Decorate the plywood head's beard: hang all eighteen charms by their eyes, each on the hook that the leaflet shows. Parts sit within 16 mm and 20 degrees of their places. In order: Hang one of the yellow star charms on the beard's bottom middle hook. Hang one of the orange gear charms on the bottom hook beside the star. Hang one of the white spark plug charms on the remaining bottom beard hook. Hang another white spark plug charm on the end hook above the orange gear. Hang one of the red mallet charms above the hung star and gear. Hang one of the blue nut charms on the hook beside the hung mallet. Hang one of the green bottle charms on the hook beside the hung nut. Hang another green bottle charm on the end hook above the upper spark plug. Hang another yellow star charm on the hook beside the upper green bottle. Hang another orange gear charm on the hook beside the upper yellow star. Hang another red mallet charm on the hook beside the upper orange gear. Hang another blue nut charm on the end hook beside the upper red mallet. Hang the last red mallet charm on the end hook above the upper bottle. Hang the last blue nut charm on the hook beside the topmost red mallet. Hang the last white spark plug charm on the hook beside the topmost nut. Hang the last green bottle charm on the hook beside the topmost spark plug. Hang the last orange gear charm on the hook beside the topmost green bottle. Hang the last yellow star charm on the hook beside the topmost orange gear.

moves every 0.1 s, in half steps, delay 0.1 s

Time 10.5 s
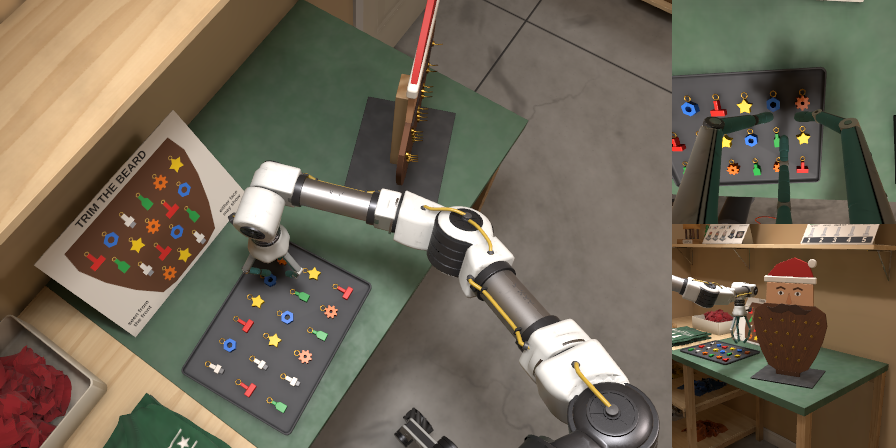C567 R456836367500600499589500545037t500475699i521512700m479512700e542756345

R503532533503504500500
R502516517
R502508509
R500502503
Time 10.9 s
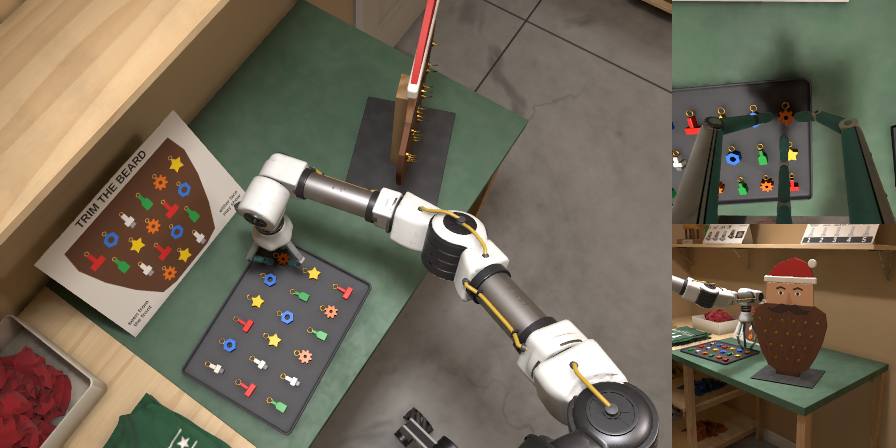C567 R456840372500600500590500544037t500475699i521512700m479512700e541756344

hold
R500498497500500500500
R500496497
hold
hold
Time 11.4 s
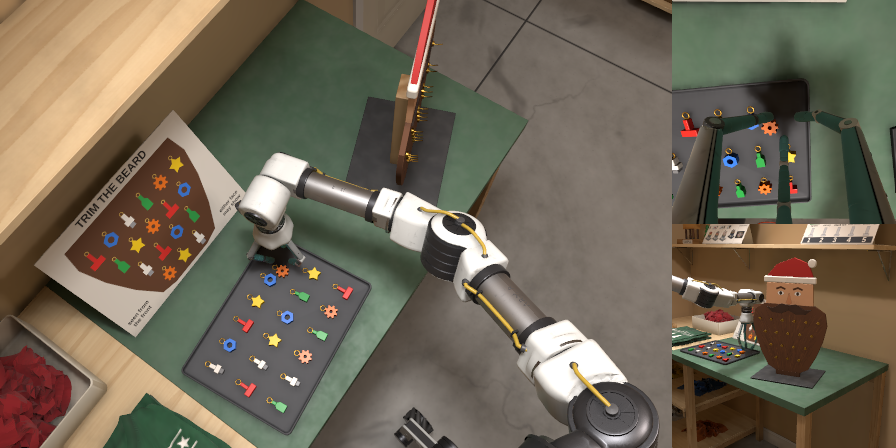C567 R456841372500600500590500544037t500475699i521512700m479512700e541756344

hold
R501494483
R503494470
R505496458
R506498456
